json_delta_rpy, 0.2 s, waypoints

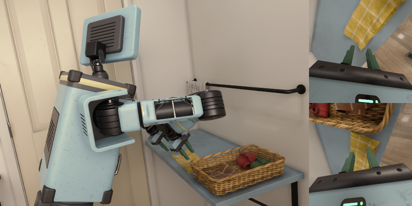R 442 -68 887, 50 -2 -87, -85 -22 -48, 34. L 435 123 877, 56 -4 -83, -81 -24 -54, 34. Base. Camera -157 -1036 1352, 42 89 -17, 89 -44 -13

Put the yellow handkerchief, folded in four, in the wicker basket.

{"right": {"position": {"x": 15.0, "y": 2.5, "z": 3.4}, "rotation": {"roll": -2.8, "pitch": 4.8, "yaw": 6.9}}, "left": {"position": {"x": 1.8, "y": -5.8, "z": 0.3}, "rotation": {"roll": -3.3, "pitch": 3.1, "yaw": 6.4}}, "base": {"forward": 0.0, "left": -0.1, "turn_left": 0.0}}
